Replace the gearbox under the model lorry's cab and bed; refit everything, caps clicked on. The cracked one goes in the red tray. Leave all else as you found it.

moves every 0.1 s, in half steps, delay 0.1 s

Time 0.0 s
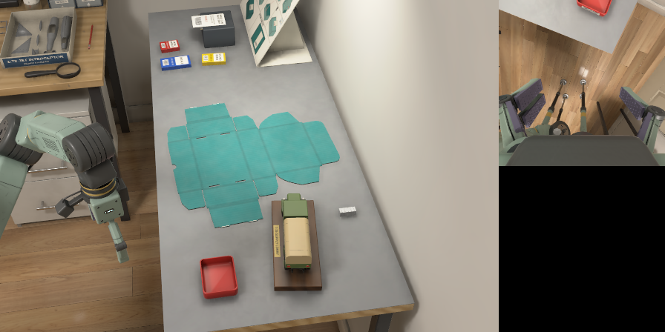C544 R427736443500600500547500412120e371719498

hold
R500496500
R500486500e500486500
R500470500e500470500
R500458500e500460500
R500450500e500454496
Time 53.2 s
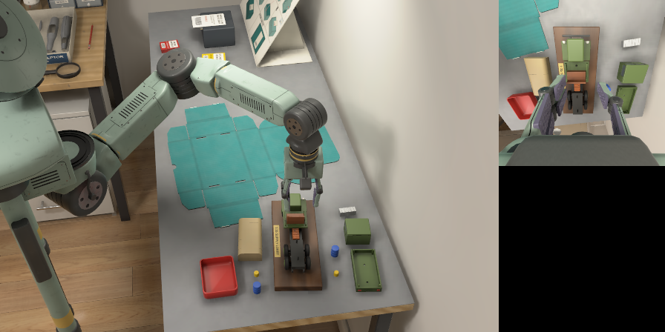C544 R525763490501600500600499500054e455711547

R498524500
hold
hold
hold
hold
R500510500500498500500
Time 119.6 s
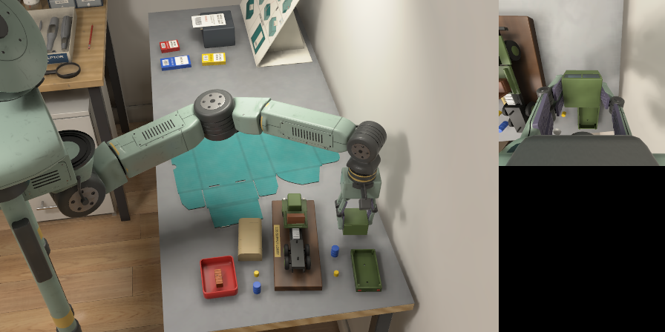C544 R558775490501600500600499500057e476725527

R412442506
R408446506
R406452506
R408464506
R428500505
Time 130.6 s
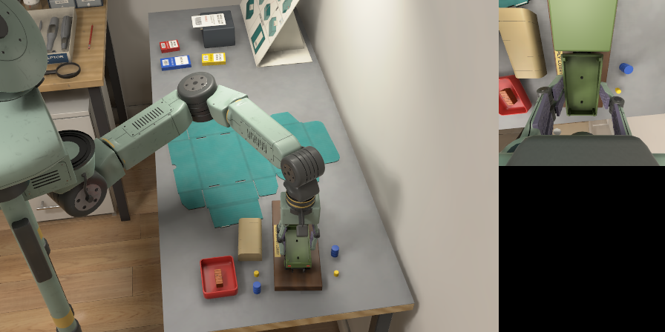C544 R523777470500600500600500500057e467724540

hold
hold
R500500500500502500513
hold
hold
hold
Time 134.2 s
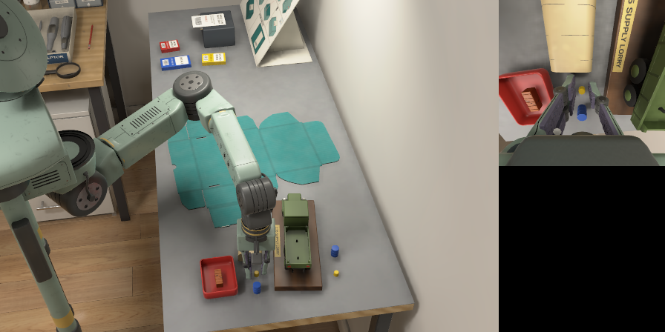C544 R499790463500600500600500501022e463726545

R500500500500500500478
hold
hold
hold
hold
hold
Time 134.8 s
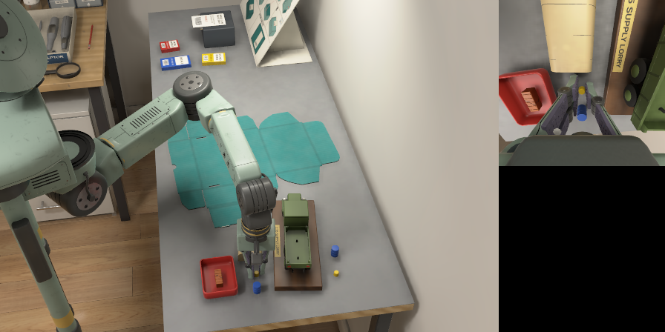C544 R499790463500600500600500501012e463726545

hold
hold
hold
hold
R500480500
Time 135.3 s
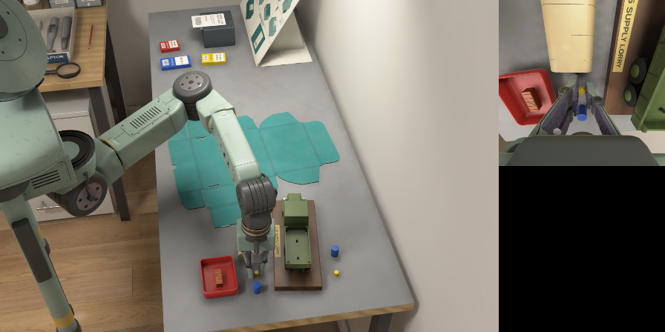C544 R499790463500600500600500501011e463726545

R502458502
R511436507
R525424514
R546424525
R565430536500502500500
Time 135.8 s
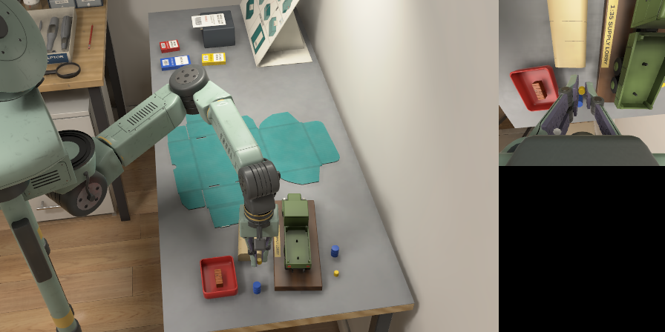C544 R502777464500600500600500501011e461720545

R577442543
R581454546
R565496536
R544534525
R523548512
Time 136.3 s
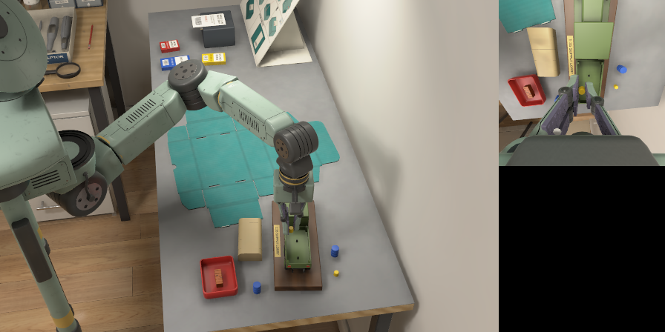C544 R520764475499600500600501500011e462717542

R508540503
R500522498
R498508500
hold
R500500500
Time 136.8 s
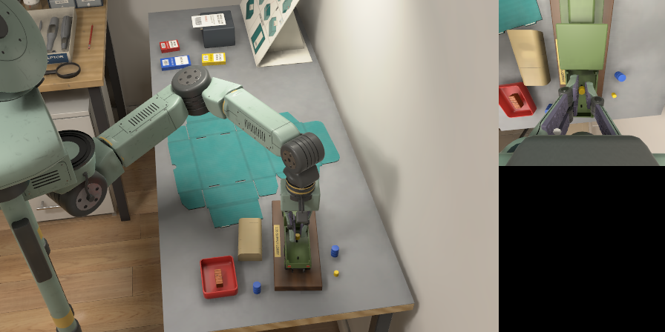C544 R523773476500600500600500500011e463721543

hold
hold
hold
R500502500
R500506500
R500510500
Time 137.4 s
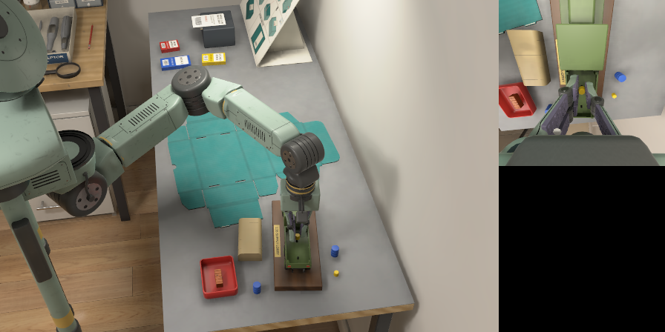C544 R523773476500600500600500500011e463721543

R500510500
R500510500
R500510500
R500510500
hold
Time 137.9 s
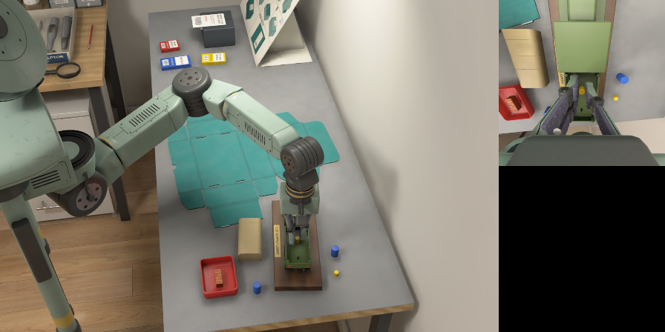C544 R523776476500600500600500500011e463722543

hold
R500510500
R500516500
R500520500
R500524500
R502524500
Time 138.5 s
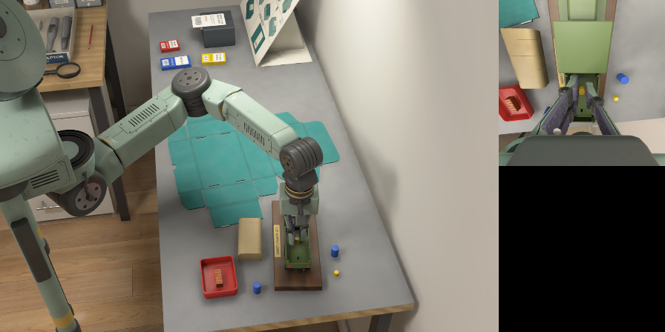C544 R523776476501600500600499500011e463723544

R502522500
R502516500
R500508500
R500502500
R502496500
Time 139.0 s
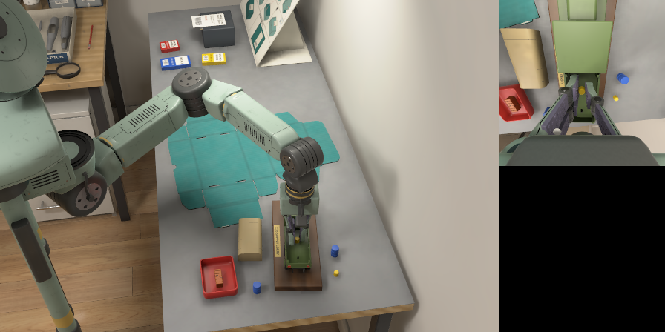C544 R523776476500600500600500500011e463722543

hold
R500496500
hold
hold
R500500500
hold
